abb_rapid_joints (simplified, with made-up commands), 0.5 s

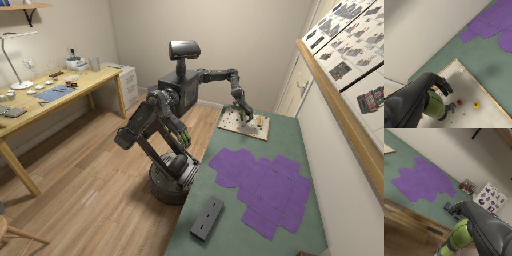R joints -24 68 82 128 93 -111 18, 256 -441 251, 0 0 -100, 100 0 0, 96, tips 15 -12 123, 21 106 124, 4 106 125, -13 107 122, -28 104 102. L joints 86 54 -91 124 49 -77 77, 470 183 73, 1 0 -100, -100 -4 -1, 22, tips 15 -28 124, 24 -65 125, 7 -65 125, -10 -40 66, -21 -39 60. Torso joints 356. Base. Camera 588 -1036 835, -32 73 -60, 89 45 6
T_ROB_R: MoveAbsJ [-24.5,68.2,81.7,128.5,93.4,-110.8,18.2], v10, fine, tool0;
T_ROB_R: g_MoveTo 96.0;
T_ROB_R: Set_thumb [14.9,-12.0,123.1];
T_ROB_R: Set_index [21.1,105.7,124.2];
T_ROB_R: Set_middle [3.9,106.3,125.3];
T_ROB_R: Set_ring [-12.5,106.7,121.6];
T_ROB_R: Set_little [-28.2,104.4,102.2];
T_ROB_L: MoveAbsJ [85.9,53.6,-90.9,123.6,48.9,-77.4,77.0], v10, fine, tool0;
T_ROB_L: g_MoveTo 22.3;
T_ROB_L: Set_thumb [15.0,-27.9,124.0];
T_ROB_L: Set_index [23.9,-65.0,124.9];
T_ROB_L: Set_middle [6.8,-65.5,124.9];
T_ROB_L: Set_ring [-10.2,-40.3,66.2];
T_ROB_L: Set_little [-21.3,-39.1,59.7];
Set_torso [356.3];
Set_base [0.0,0.0,0.0];

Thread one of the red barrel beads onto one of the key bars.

T_ROB_L: MoveAbsJ [83.6,53.3,-91.8,123.5,45.9,-76.4,78.2], v30, fine, tool0;
T_ROB_L: g_MoveTo 22.2;
T_ROB_L: Set_index [23.9,-64.3,125.0];
T_ROB_L: Set_middle [6.8,-65.7,124.9];
T_ROB_L: Set_ring [-10.3,-40.3,65.8];
T_ROB_L: Set_little [-20.7,-38.5,59.6];
Set_base [-0.2,0.1,0.0];
